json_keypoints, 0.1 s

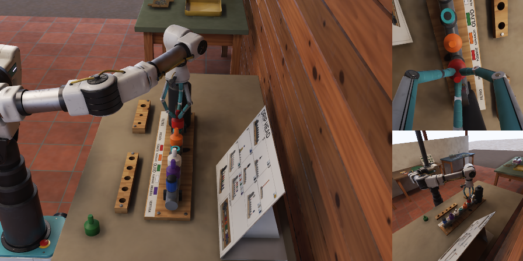R 629 67 165, -1 0 -100, -75 66 1, 9, tips 0 -11 198, 8 5 198, -10 7 198. Base. Camera 695 -1285 1024, 0 83 -56, 100 1 2
{"arm": {"points": [630.4, 67.5, 284.5, 640.0, 57.6, 164.4, 618.2, 76.7, 164.6], "thumb": [0.0, -11.1, 197.7], "index": [8.3, 5.0, 198.2], "middle": [-9.9, 6.6, 198.3]}, "base": [0.0, 0.0, 0.000]}

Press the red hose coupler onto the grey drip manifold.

{"arm": {"points": [629.4, 66.6, 283.3, 645.3, 52.7, 163.3, 613.1, 80.9, 163.4], "thumb": [0.0, 9.5, 189.6], "index": [-19.6, -10.1, 184.3], "middle": [17.7, -11.9, 183.9]}}
